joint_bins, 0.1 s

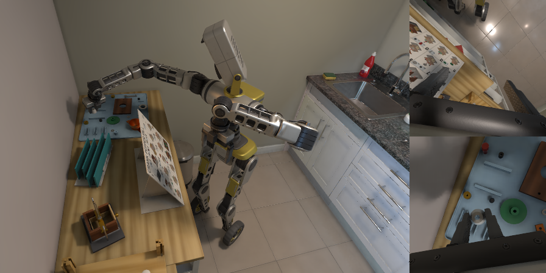R joints 104 67 -120 58 -103 75 86, 455 -655 130, 0 -44 -90, -100 1 0, 28. L joints 132 45 -101 108 -56 99 -117, 364 174 344, 0 0 -100, 0 100 0, 110. Torso joints 476. Base. Camera 957 595 1047, -59 -48 -66, -68 73 8

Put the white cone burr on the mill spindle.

128 128 128 128 128 128 128 0 128 128 128 128 128 128 128 255 128 128 128 135
